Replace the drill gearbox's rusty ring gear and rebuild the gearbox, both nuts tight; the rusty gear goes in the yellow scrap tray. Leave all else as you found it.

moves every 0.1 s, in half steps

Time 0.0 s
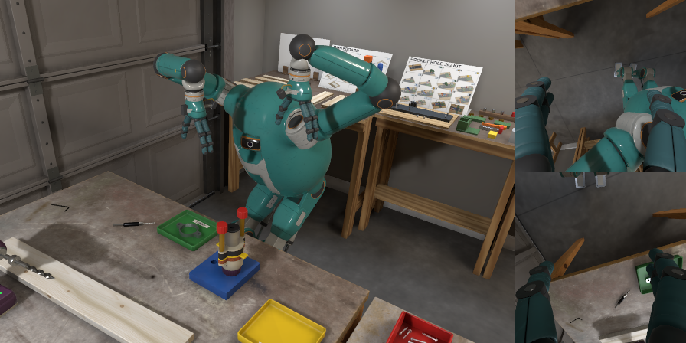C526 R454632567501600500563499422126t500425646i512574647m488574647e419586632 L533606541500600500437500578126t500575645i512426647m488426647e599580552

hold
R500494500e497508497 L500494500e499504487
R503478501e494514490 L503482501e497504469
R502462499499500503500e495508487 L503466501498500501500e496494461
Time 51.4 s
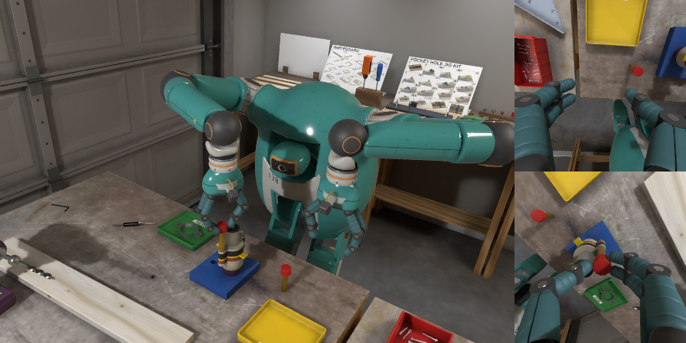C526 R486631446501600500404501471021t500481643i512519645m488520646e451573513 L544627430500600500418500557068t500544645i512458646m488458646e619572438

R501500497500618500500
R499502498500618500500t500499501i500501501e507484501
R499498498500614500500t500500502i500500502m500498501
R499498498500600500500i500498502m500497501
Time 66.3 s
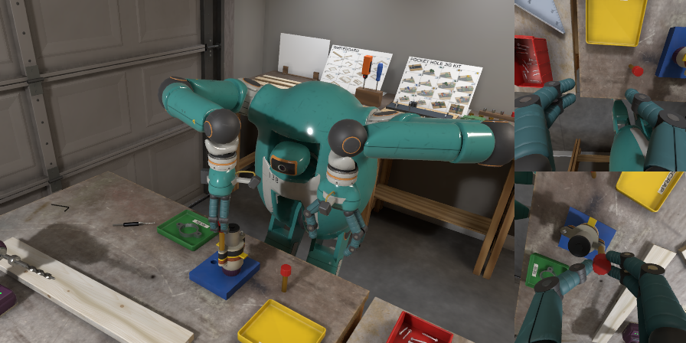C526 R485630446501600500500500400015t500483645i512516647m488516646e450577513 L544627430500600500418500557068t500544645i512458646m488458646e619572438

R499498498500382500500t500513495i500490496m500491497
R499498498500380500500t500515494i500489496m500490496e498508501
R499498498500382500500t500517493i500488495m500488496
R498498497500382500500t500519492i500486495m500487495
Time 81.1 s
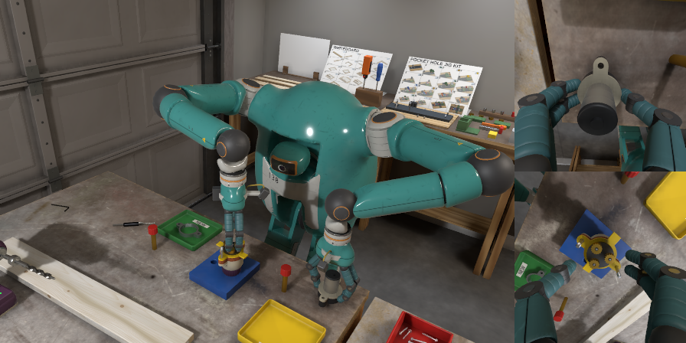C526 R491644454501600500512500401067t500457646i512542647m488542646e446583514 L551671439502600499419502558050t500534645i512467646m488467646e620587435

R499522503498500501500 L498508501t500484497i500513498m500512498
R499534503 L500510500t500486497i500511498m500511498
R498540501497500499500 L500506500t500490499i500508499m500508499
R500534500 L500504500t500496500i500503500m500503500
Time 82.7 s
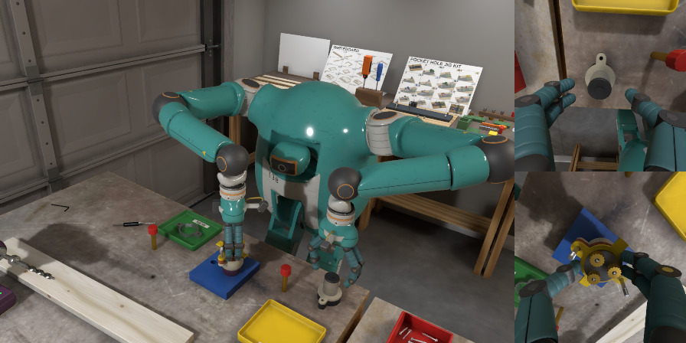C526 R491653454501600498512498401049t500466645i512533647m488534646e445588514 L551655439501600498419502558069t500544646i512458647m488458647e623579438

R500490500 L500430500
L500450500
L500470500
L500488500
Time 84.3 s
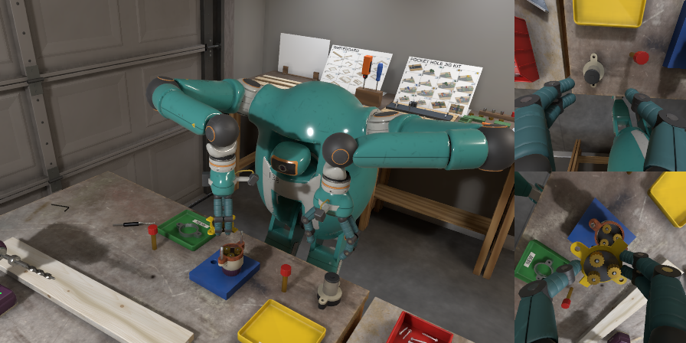C526 R482637460501600498512498401049t500466645i512533647m488534646e438579522 L543638441501600499419502558069t500544646i512457647m488458647e617574437

R409498558e438498574 L404494524501500502500e402494477
R408496561e442498581 L399500525e397496484
R408496561e449498584 L399500525
R408496561 L399500525
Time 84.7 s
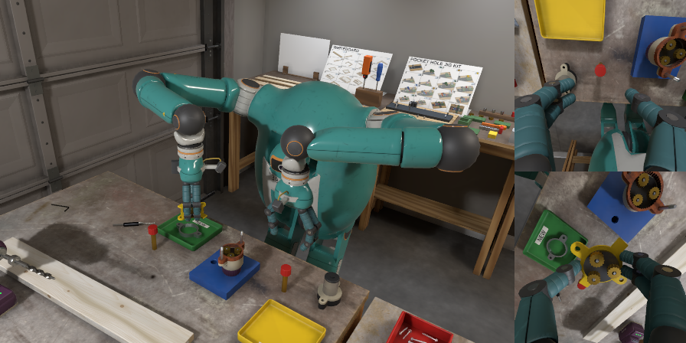C526 R462637473501600498512498401049t500466645i512533647m488534646e425578540 L521637447501600499419501558069t500544646i512457647m488458647e594573433

R408498561 L398500523
R407494559 L396498524499500503500
R408498561 L401502524
R410498560 L418514521501500502500
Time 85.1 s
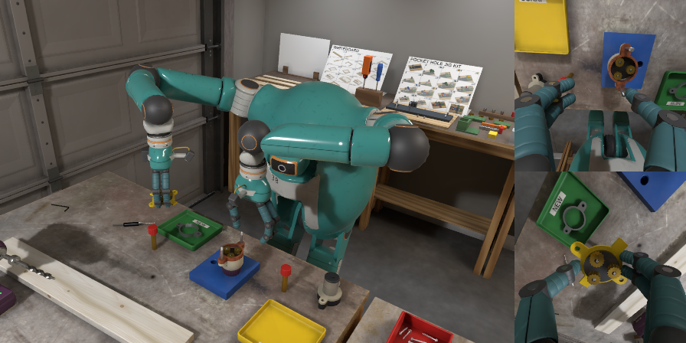C526 R441636486501600498512498401049t500466645i512533647m488534646e418579559 L499638452501600500418501558069t500544646i512457647m488458647e571575435

R410496560e489492578 L437524515e441512517
R410496560 L465530508
R407494559 L486526503499500503500
R407498559503500501500 L498520501
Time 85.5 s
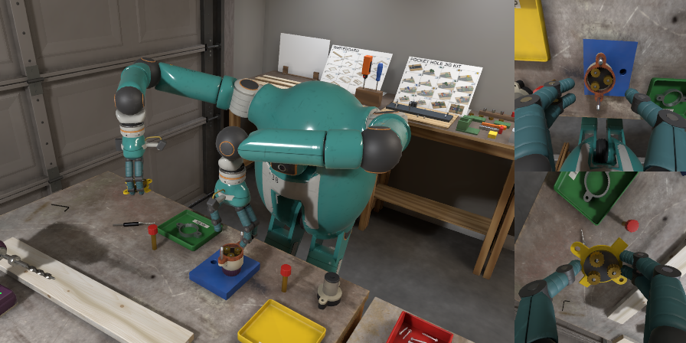C526 R421636499501600498512498401049t500466645i512533647m488534646e416579575 L490643454500600500418500558069t500544646i512457647m488458647e562578438

R409496558
R416496554
R430496546
R450498533
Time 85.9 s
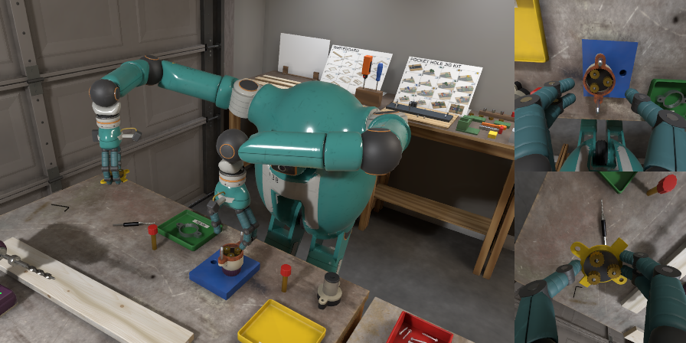C526 R403635511501600498513498401049t500466645i512533647m488534646e416579586 L490644454500600500418500558069t500544646i512457647m488458647e563578437

R470500519
R489500509
R497498502
R500498500
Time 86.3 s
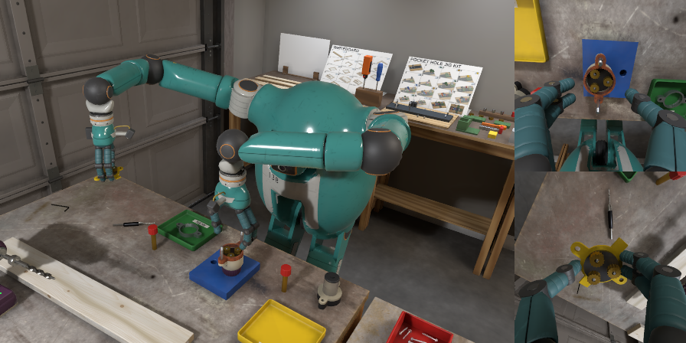C526 R399635514501600499512499401049t500466645i512533647m488534646e416579587 L490644454500600500418500558069t500544646i512457647m488458647e563578437

hold
L500502500
L500510500
L500522500
L500536500
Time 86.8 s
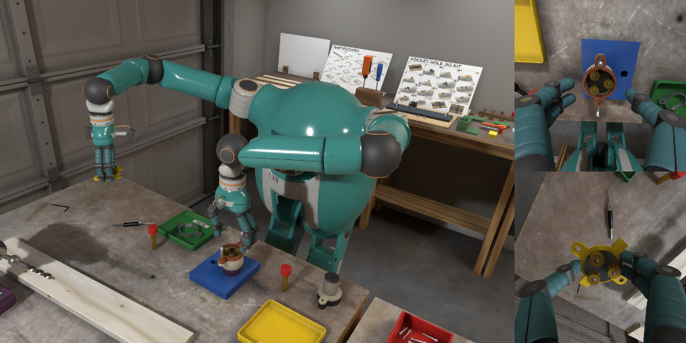C526 R399635514501600499512499401049t500466645i512533647m488534646e416579587 L490648454500600500418500558069t500544646i512457647m488458647e562580437

L500542500
L501536502
L500524500t500496500i500504500m500504500
L500512500t500488500i500512500m500512500
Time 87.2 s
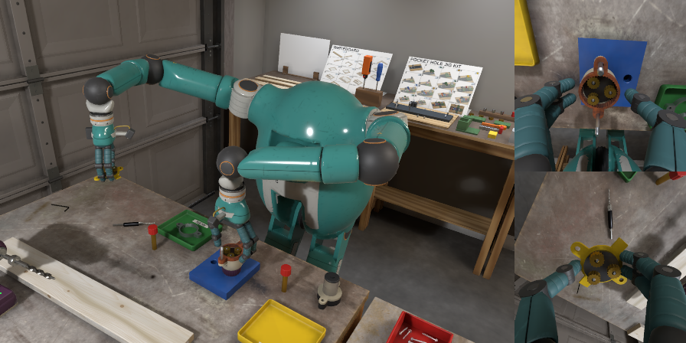C526 R399635514501600499512499401049t500466645i512533647m488534646e416579587 L490654454500600500418500558065t500542646i512459647m488459647e562584437

Lt500488500i500512500m500512500
Lt500496500i500503500m500503500
Lt500496499i500503499m500503499
Lt500489497i500507498m500507498
Lt500483496i500512498m500512498
Li500512498m500512498
Lt500483496i500514498m500514498
L500498500
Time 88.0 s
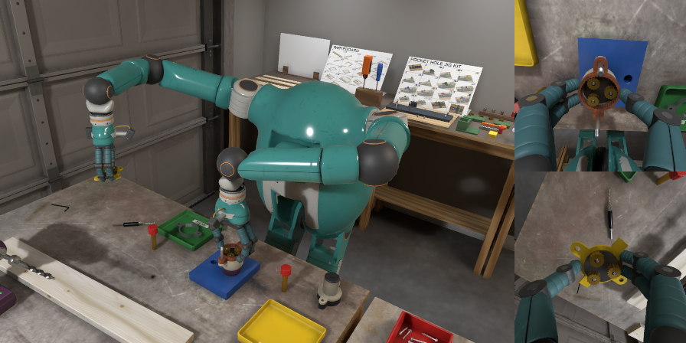C526 R399635514501600499512499401049t500466645i512533647m488534646e416579587 L490655454500600500418500558050t500534645i512466646m488466646e562584437

L500488500
L500474500
L500462500
L500454500
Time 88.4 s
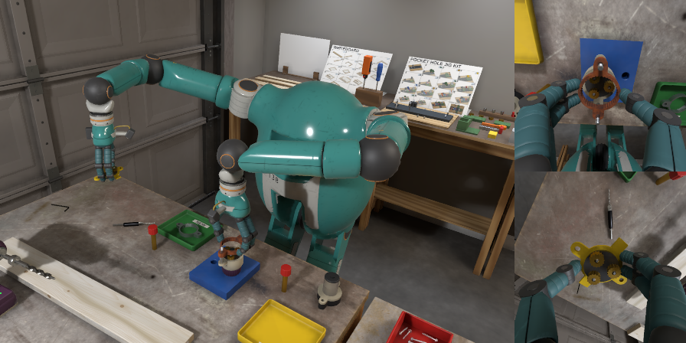C526 R399635514501600499512499401049t500466645i512533647m488534646e416579587 L490650454500600500418500558050t500534645i512466647m488466647e562582437

L501448497
L507452492
L518466474
L531482453
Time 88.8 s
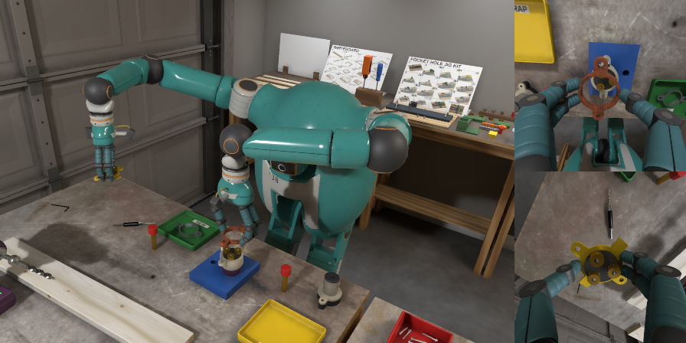C526 R399635514501600499512499401049t500466645i512533647m488534646e416579587 L492640450500600500419500558050t500534645i512466647m488466647e565577437

L544494432
L553498419e560498485
L557500413e561500486
L556500411e558504488
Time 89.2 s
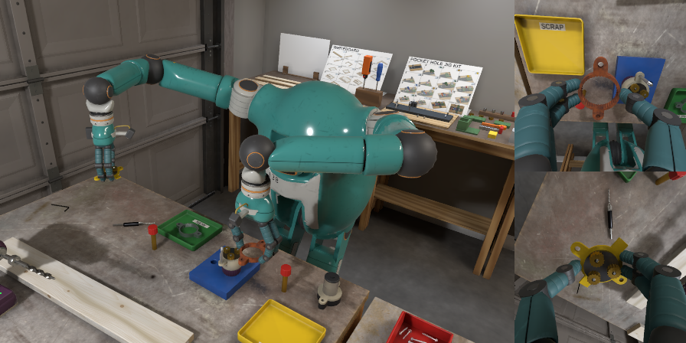C526 R399635514501600499512499401049t500466645i512533647m488534646e416579587 L504639432499600500418499558050t500534645i512466647m488466647e578577433

L557504413e554508490
L555506414e546508492
Re503492501 L548520422e538514495
L543540437e528522493
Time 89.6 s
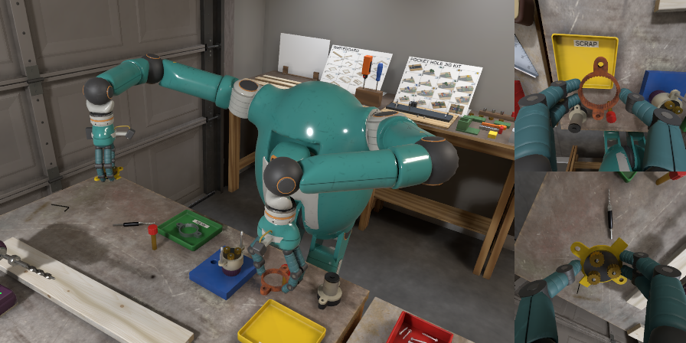C526 R399635514501600499512498401049t500466645i512533647m488534646e416578587 L516643415500600500418500558050t500534645i512466647m488466647e588580431

L529560454e519528494
L518580471e508538493
L507584484e502540495
L503580496e496538497
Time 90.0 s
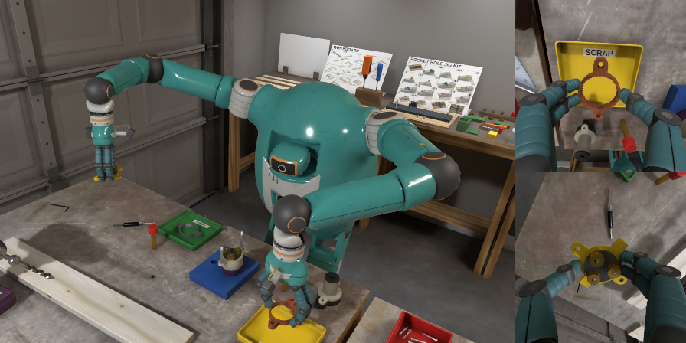C526 R399635514501600499512499401049t500466645i512533647m488534646e416578587 L519660409500600500418500558050t500534645i512466647m488466647e590587430

L501564502e496530497
L499536498e497516499
L501520502
hold
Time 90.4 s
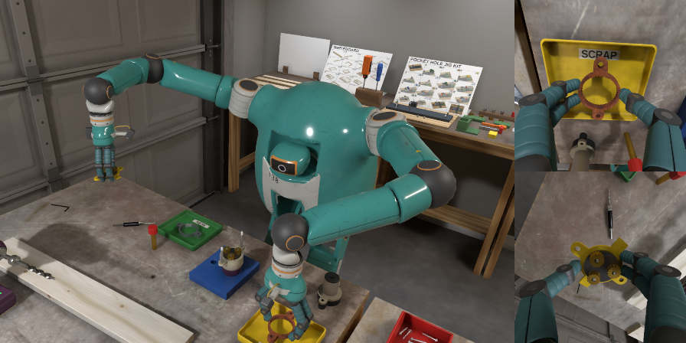C526 R399635514501600499512499401049t500466645i512533647m488534646e416578587 L519667409500600500418500558050t500534645i512466647m488466647e589592430

hold
hold
L500512500
L499524498
L500528500
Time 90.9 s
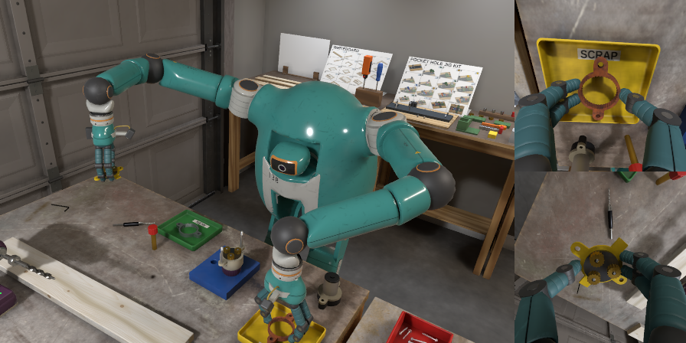C526 R399635514501600499512499401049t500466645i512533647m488534646e416578587 L519670409500600500418500558050t500534645i512466647m488466647e589593430

L500522500t500487497i500510498m500510498
L500514500t500496499i500504499m500504499
Lt500501500i500499500m500499500
Lt500502500i500498500m500498500
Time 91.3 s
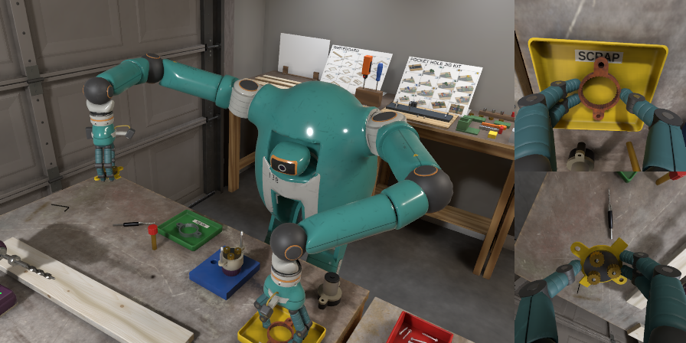C526 R399635514501600499512499401049t500466645i512533647m488534646e416578587 L519673409500600500418500558052t500536645i512466646m488466646e588595430

Lt500502500i500496500m500496500
Lt500503500i500495500m500495500
L502502499501500502500t500505500i500493500m500493500
Lt500504500
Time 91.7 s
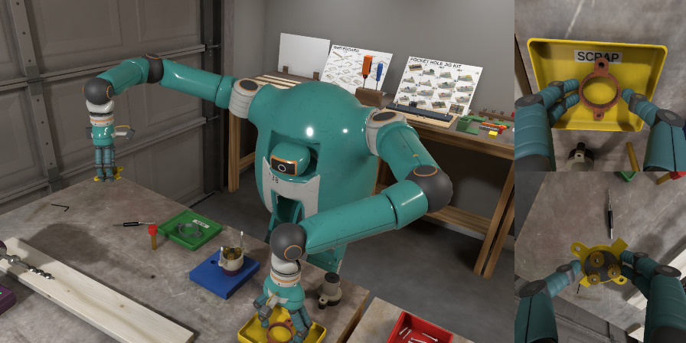C526 R399635514501600499512499401049t500466645i512533647m488534646e416578587 L519673409500600500418500558059t500539645i512462646m488463646e589595430

Li500494501m500493501
L501492502500498500500t500503500i500493501m500492501
L503476501500496500500i500493501
L500446500500492500500i500498500m500499500
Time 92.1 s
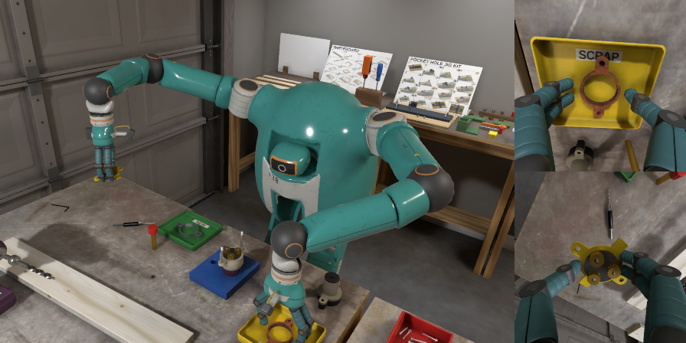C526 R399635514501600499512499401049t500466645i512533647m488534646e416578587 L519671409500600500418500557071t500543645i512455647m488455647e589594430

L500422500500486500500i500502500m500502500
L500406500500482500500
L497400504502480499500m500502500
L490406515502476499500
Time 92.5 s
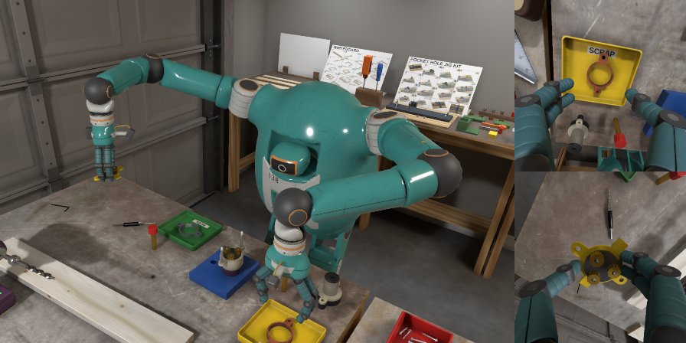C526 R399635514501600499512499401049t500466645i512533647m488534646e416578587 L519651409500600500411500546070t500543645i512456647m488456647e591584431

L480422530500474500500e489456509
L467446551500472500500
L455466567500470500500
L446484579502470499500
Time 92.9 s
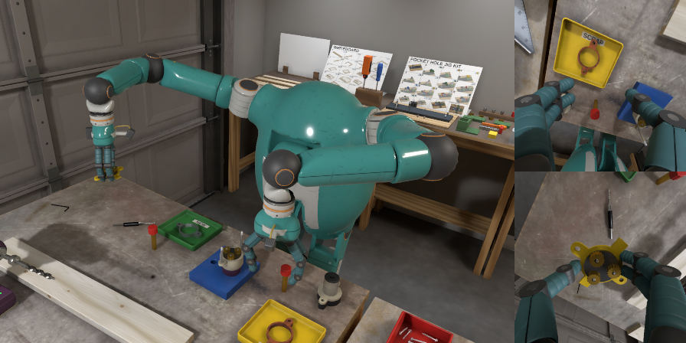C526 R399635514501600499512499401049t500466645i512533647m488534646e416578587 L512638420499600500403499526070t500544645i512457647m488457647e586577432

L442494585502468499500
L442500588500466500500
L442500588500464500500
L442500585500464500500e436484520
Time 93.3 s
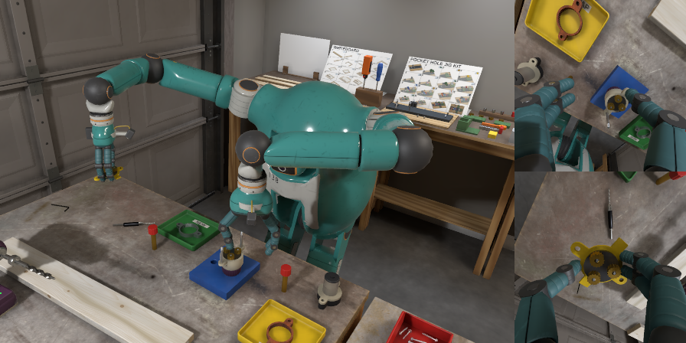C526 R399635514501600499512499401049t500466645i512533647m488534646e416578587 L499637438500600500400500501069t500544645i512457647m488457647e574575435

L440502589500464500500
L439500587500464500500
L442500585501464502500
L441500586501464502500
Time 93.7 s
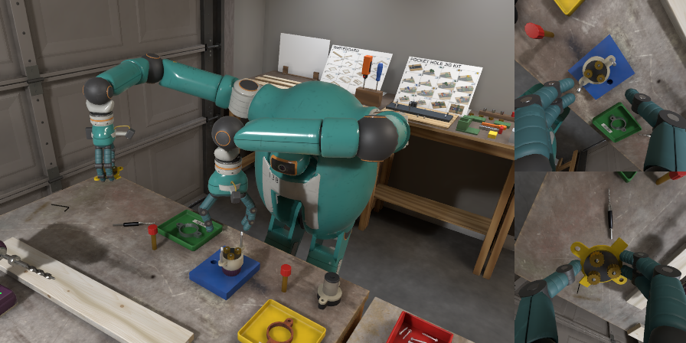C526 R399635514501600499512499401049t500466645i512533647m488534646e416578587 L486637458500600500404500473069t500544645i512457647m488457647e559572441

L442500585500464500500
L441500586500466500500
L441500586501468502500
L441500586501468502500
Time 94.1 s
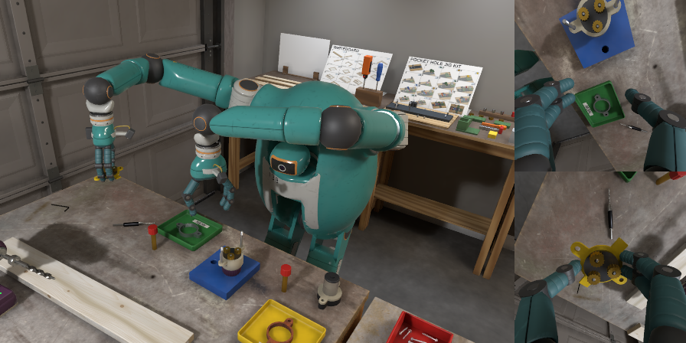C526 R399635514501600499512499401049t500466645i512533647m488534646e416578587 L473637477500600500414500449069t500544645i512457647m488457647e543571451

L441502586500468500500
L444512580500470500500
L452526573501472502500
L462546558501476502500
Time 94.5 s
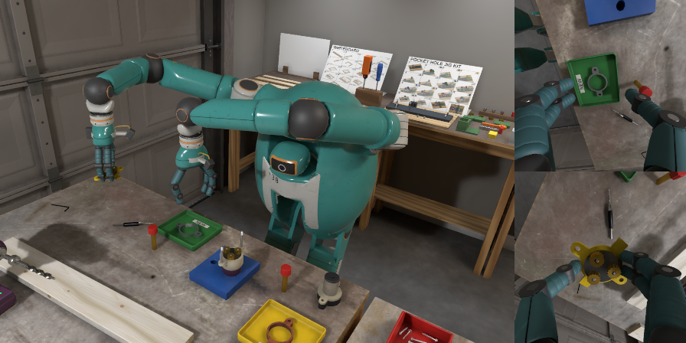C526 R399635514501600499512499401049t500466645i512533647m488534646e416578587 L460640495500600500428500431069t500544645i512457647m488457647e529573465

L471564542501478502500
L483578523501480502500
L492580509500482500500
L497564502500486500500
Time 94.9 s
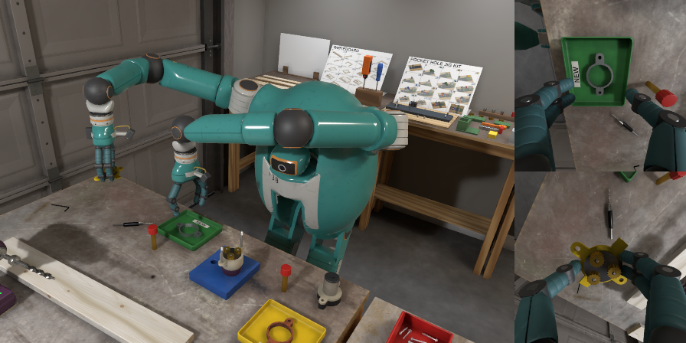C526 R399635514501600499512499401049t500466645i512533647m488534646e416578587 L456654501500600500438500421069t500544645i512457647m488457647e523582471

L500542500
L502520499499498503500
hold
L500500500500500500500
